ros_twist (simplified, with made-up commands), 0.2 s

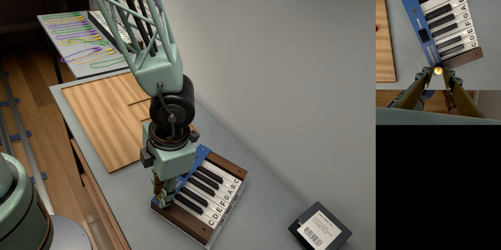R 405 -328 93, 0 0 -100, -25 -97 0, 36. Base. Camera 142 -604 732, 55 48 -69, 74 -66 13

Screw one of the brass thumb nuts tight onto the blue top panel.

twist: {linear: {x: 0.000, y: 0.000, z: 0.005}, angular: {x: 0.00, y: 0.00, z: 1.52}}
gripper: {position: 0.041}
cmd_vel: {linear: {x: 0.000, y: 0.000}, angular: {z: 0.00}}
